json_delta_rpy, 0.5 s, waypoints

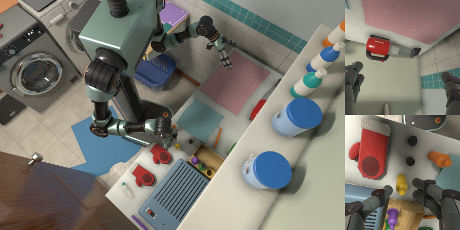R 351 -278 980, 15 3 -99, 5 100 4, 32, tips 0 -25 145, 12 24 146, -12 24 146. L 520 240 1146, 76 0 -64, -1 100 0, 126, tips 0 75 145, 12 -74 147, -12 -74 147. Base. Camera 444 -526 2033, -12 35 -93, 94 33 0

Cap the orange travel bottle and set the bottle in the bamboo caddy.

{"right": {"position": {"x": -63.8, "y": 27.4, "z": -34.0}, "rotation": {"roll": 0.1, "pitch": 2.2, "yaw": 7.1}, "thumb": {"thumb_x": 0.0, "thumb_y": -0.1, "thumb_z": 0.0}, "index": {"index_x": 0.0, "index_y": 0.1, "index_z": -0.1}, "middle": {"middle_x": 0.0, "middle_y": 0.1, "middle_z": -0.1}}, "left": {"position": {"x": -0.7, "y": 0.2, "z": 0.3}}, "base": {"forward": -0.1, "left": 0.0, "turn_left": 0.0}}
